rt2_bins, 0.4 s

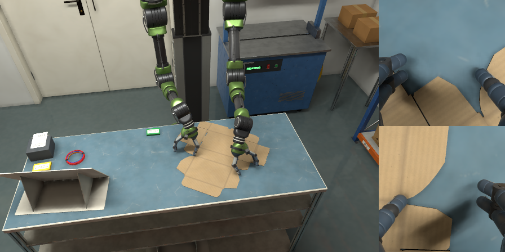R 619 -134 827, 34 -28 -90, -33 -93 17, 89, tips 0 -54 145, 12 52 147, -12 52 147. L 777 173 825, 46 32 -83, 35 -92 -17, 86, tips 0 52 145, 12 -52 146, -12 -52 146. Base. Camera 1703 -207 2055, -72 7 -69, 12 99 -3

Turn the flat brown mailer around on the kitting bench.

0 89 156 128 132 139 127 73 128 129 128 128 128 128 128 128 128 129 108 127 128 128 128 76 128 129 128 128 128 128 128 128 128 128 128 128
